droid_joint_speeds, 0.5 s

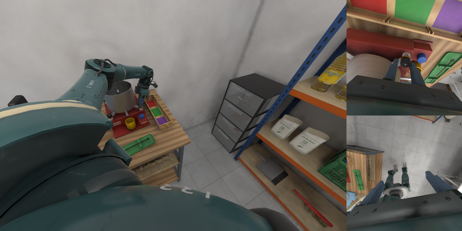R joints 157 34 -121 89 -39 105 -134, 370 -194 1386, 0 0 -100, 0 -100 0, 110. L joints 91 58 -121 46 -81 86 -37, 426 607 963, -34 15 -93, -41 -91 1, 32. Torso joints 488. Base. Head 39 43. Camera 94 51 1421, 57 47 -68, 63 -77 0

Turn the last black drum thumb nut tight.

[0.00, 0.01, 0.00, 0.00, 0.00, 0.00, -0.01, 0.00, -0.04, -0.14, 0.04, -0.10, 0.03, 0.04, 0.04, 0.72, 0.000, 0.000, 0.000, 0.002, 0.00, 0.00]
